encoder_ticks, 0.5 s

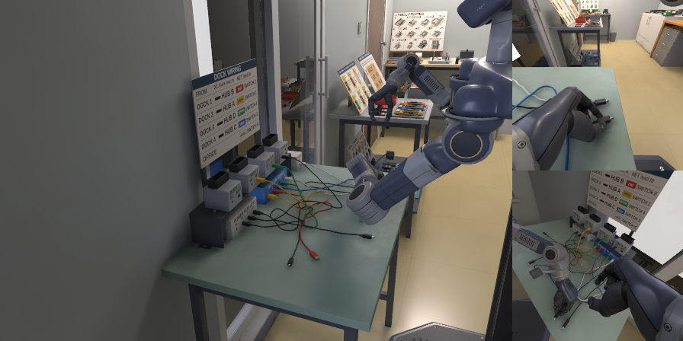R joints 84 63 -49 109 100 -100 3, 364 -300 274, -16 34 -93, 91 42 0, 15, tips 15 26 124, 16 68 125, 7 44 74, -10 41 66, -21 39 60. L joints -5 48 -76 68 84 -50 -6, 300 -228 14, -55 -18 -82, -31 95 0, 0, tips 16 -35 124, 17 -55 125, 7 -44 69, -10 -40 61, -21 -40 55. Torso joints 551. Base. Camera 113 1240 714, 42 -83 -38, -90 -43 -6
3005,2767,1496,3287,3181,905,2084,15,15,26,124,16,68,125,7,44,74,-10,41,66,-21,39,60,1987,2590,1185,2826,3008,1476,1983,0,16,-35,124,17,-55,125,7,-44,69,-10,-40,61,-21,-40,55,551,0,0,2048

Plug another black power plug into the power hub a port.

3005,2768,1496,3286,3182,905,2084,15,15,26,124,15,68,125,6,44,73,-10,41,65,-21,39,60,1974,2560,1237,2825,2966,1448,1978,0,18,-62,113,21,-29,112,7,-44,65,-10,-41,58,-21,-41,53,551,0,0,2048
